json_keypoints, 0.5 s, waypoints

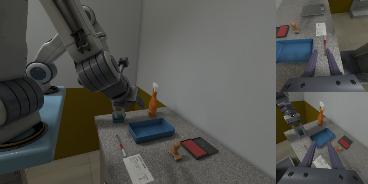R 619 -189 1113, 60 54 -58, 71 -70 8, 38. L 616 -26 983, 1 -70 -72, -100 -1 0, 30. Camera 432 -581 1303, 42 85 -31, 91 -41 8
{"right": {"points": [546.7, -254.0, 1182.6, 598.6, -168.6, 1110.2, 639.7, -209.2, 1114.9]}, "left": {"points": [615.1, 57.7, 1068.9, 591.1, -26.1, 982.8, 640.9, -25.5, 982.7]}}

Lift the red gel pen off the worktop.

{"right": {"points": [560.0, -241.0, 1160.4, 603.4, -157.3, 1081.2, 646.4, -190.9, 1088.4]}, "left": {"points": [603.3, 0.4, 1031.2, 576.4, -75.5, 938.8, 626.2, -76.6, 938.7]}}
